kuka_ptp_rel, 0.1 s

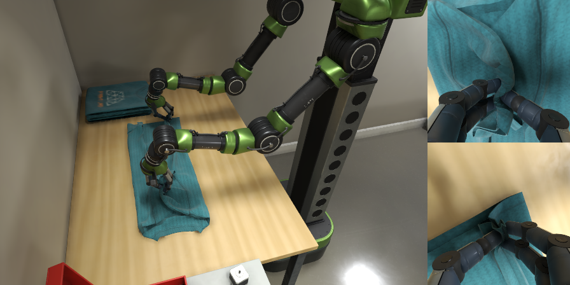R joints 2 28 78 -15 -88 -166, 610 -273 860, -37 -4 -93, -87 37 33, 0, tips 0 -4 143, 12 15 143, -12 9 148. L joints -1 35 69 10 -77 168, 695 188 882, -20 -2 -98, 95 -25 -19, 0, tips 0 9 144, 12 -4 146, -12 -3 146. Torso joints 609. Base. Camera 738 953 1716, -22 -74 -64, -96 28 1

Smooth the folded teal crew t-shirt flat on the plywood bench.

L: PTP_REL {A1 0.01, A2 0.23, A3 -0.94, A4 0.04, A5 0.70, A6 -0.14}
